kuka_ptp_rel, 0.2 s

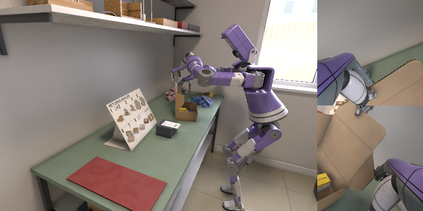R joints 82 69 -55 115 68 -49 16, 535 -218 986, 19 11 -98, 85 49 22, 96, tips 15 -12 123, 20 108 123, 4 106 126, -12 107 122. L joints 115 14 -68 85 50 -98 65, 599 -13 1099, 1 -1 -100, -100 -7 -1, 0, tips 15 -37 123, 21 -48 125, 2 -49 123, -12 -49 122. Torso joints 424. Base. Camera 415 1445 1410, 20 -92 -34, -97 -22 2

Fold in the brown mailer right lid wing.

R: PTP_REL {A1 -2.19, A2 1.93, A3 0.22, A4 4.22, A5 -0.47, A6 3.66, A7 -0.50}
L: PTP_REL {A1 0.00, A2 0.01, A3 0.01, A4 -0.05, A5 0.01, A6 0.04, A7 -0.05}
